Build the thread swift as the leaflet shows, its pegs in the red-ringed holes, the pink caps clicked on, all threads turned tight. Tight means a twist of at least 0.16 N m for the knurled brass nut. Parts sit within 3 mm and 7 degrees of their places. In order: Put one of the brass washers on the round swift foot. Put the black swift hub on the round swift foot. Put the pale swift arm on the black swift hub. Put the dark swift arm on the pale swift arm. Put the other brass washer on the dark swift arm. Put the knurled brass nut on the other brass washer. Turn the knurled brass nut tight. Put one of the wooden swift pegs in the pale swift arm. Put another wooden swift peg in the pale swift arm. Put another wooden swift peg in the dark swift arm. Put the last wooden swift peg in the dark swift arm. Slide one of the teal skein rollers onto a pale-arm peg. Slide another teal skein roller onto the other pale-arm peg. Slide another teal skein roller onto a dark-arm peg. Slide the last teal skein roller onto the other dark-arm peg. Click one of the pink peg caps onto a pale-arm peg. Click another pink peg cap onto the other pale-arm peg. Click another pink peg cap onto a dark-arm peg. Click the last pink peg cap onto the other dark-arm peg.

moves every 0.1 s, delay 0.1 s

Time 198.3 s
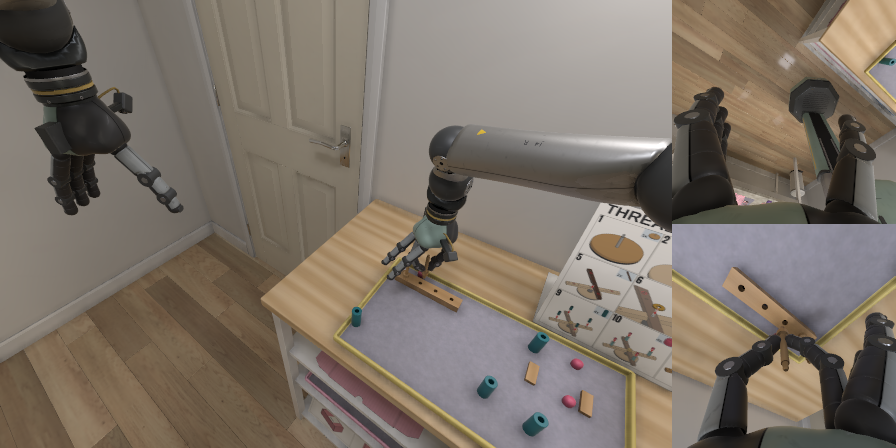C539 R551630370500600500401500486002t500489644i523590639m500508646r477591639e584535306 L418565342500600499599500489126t500576645i523426647m500426647r477426647e394488270

R535491486500500501500i500493504r500494503
R544492483i500493504r500497502e532491482
R550491481499500501500i500494503r500499500
R552490480499500502500i500495502r500498501
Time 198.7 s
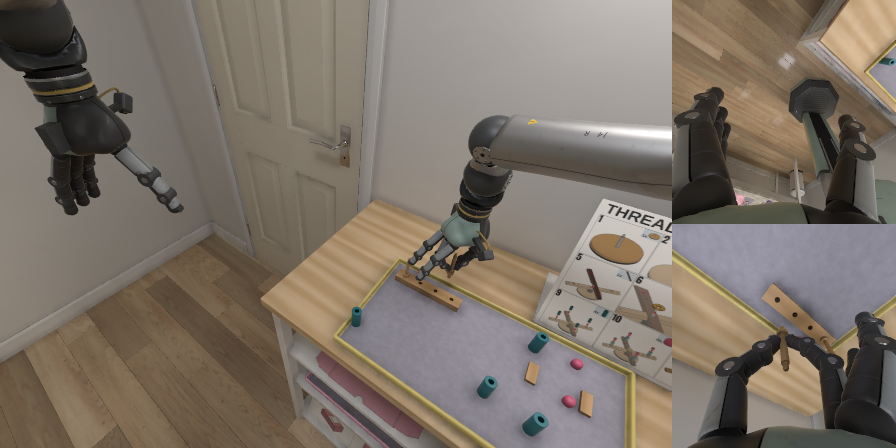C539 R566625364499600500401499486002t500489644i523582643m500508646r477584643e597531299 L418565342500600499599500489126t500576645i523426647m500426647r477426647e394488270

R553491479r500499500
R551491480500500501500r500497501
R547491482500499501500
R540492485r500496502
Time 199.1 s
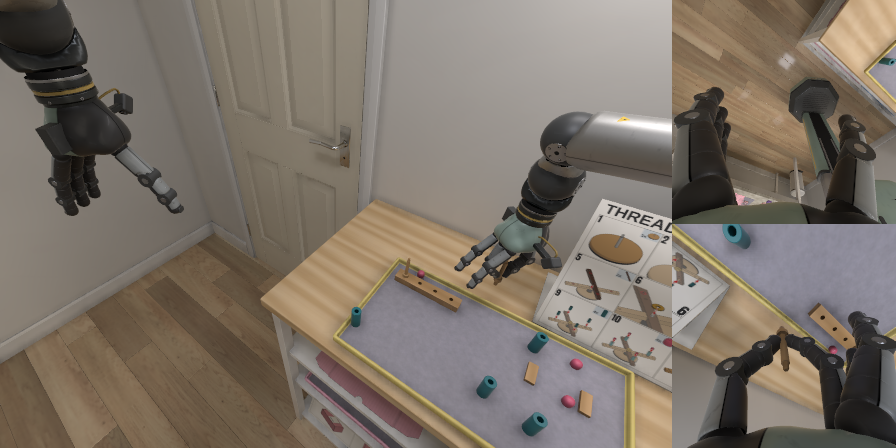C539 R588621356496600500401496486002t500489644i523577645m500508646r477583643e612529287 L418565342500600499599500489126t500576645i523426647m500426647r477426647e393488270

R531494488500500501500r500496502e511497487
R521496491
R512496494
R506497497
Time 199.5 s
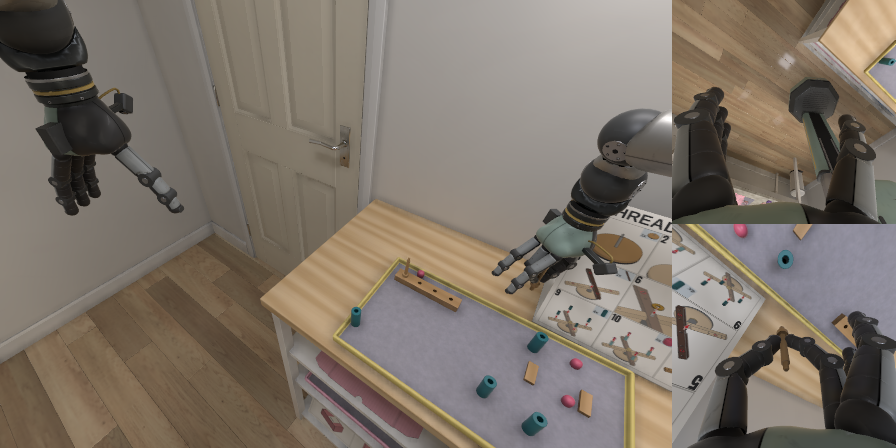C539 R603619351495600500401495485002t500489644i523577645m500508646r477579645e619528280 L418565342499600499599500489126t500576645i523426647m500426647r477426647e393488270

hold
hold
hold
hold
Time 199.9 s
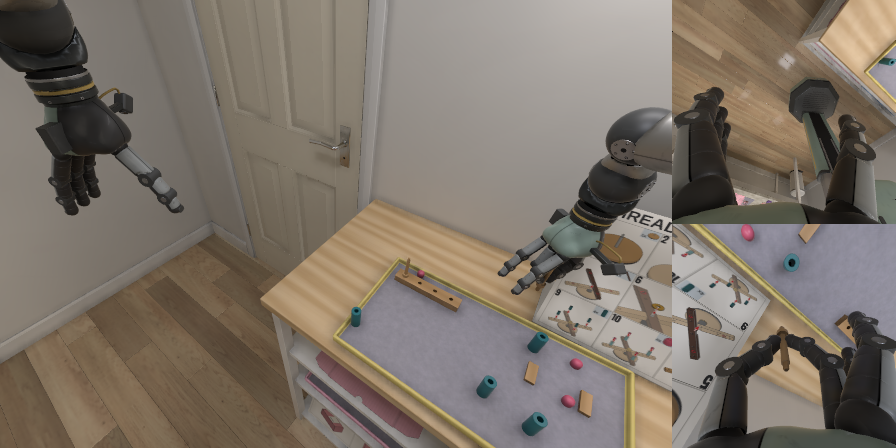C539 R604618351495600500401495486002t500489644i523577645m500508646r477579645e620528279 L418565342499600499599501489126t500576645i523426647m500426647r477426647e394488270

hold
R499499498
R498499499
hold
hold
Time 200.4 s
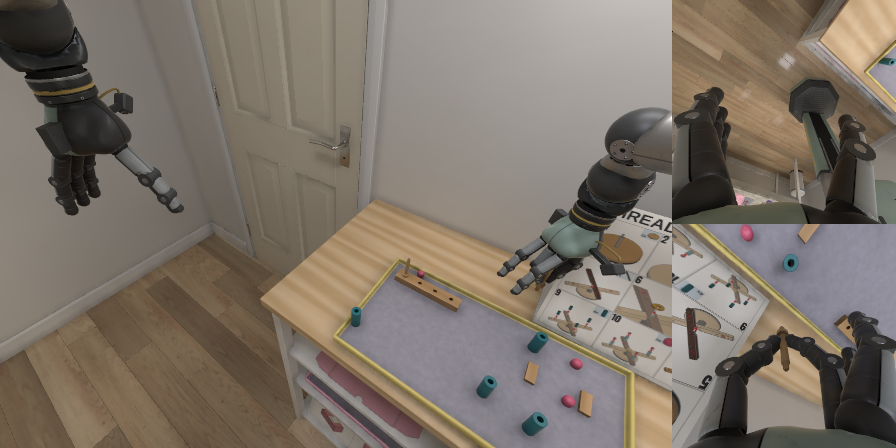C539 R604618351495600500401495486002t500489644i523577645m500508646r477579645e620528279 L418565342499600499599501489126t500576645i523426647m500426647r477426647e394488270

hold
B499497496
B495488484
B490476467
